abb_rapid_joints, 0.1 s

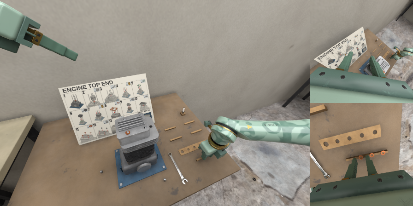R joints 93 52 -112 116 -131 78 26, 422 -242 29, 2 0 -100, 35 -94 1, 26. L joints 103 61 -48 117 -120 106 -9, 493 233 466, 58 -39 -71, -56 -83 0, 51. Torso joints 264. Base. Head 0 41. Camera 182 0 566, 75 0 -66, 0 -100 0
T_ROB_R: MoveAbsJ [92.5,52.4,-112.5,115.6,-131.4,78.2,25.7], vmax, fine, tool0;
T_ROB_R: g_MoveTo 25.7;
T_ROB_L: MoveAbsJ [103.1,61.2,-47.8,117.4,-119.8,106.1,-9.3], vmax, fine, tool0;
T_ROB_L: g_MoveTo 50.5;
Set_torso [263.5];
Set_base [0.0,0.0,0.0];
Set_head [0.1,41.4];

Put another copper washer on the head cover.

T_ROB_R: MoveAbsJ [92.0,52.2,-112.5,115.1,-131.6,77.7,25.7], vmax, fine, tool0;
Set_base [0.0,0.1,0.0];
